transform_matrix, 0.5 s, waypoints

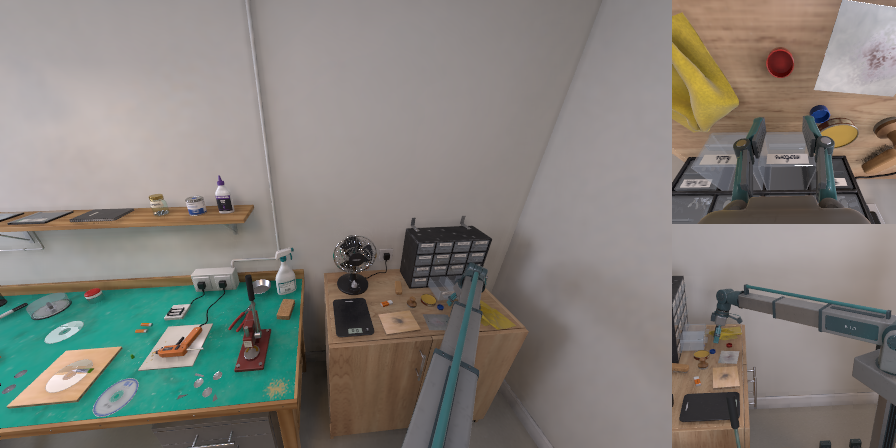R 427 -806 52, 23 -11 -97, 42 91 0, 48. Base. Camera 33 121 861, 77 -48 -43, -53 -85 0
matrix: -0.880 0.417 0.228 0.427 0.403 0.909 -0.107 -0.806 -0.251 -0.002 -0.968 0.052; gripper: 0.048
base: 0.000 0.000 0.000

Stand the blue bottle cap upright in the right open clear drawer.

matrix: -0.947 0.291 0.133 0.457 0.288 0.957 -0.042 -0.760 -0.140 -0.001 -0.990 0.057
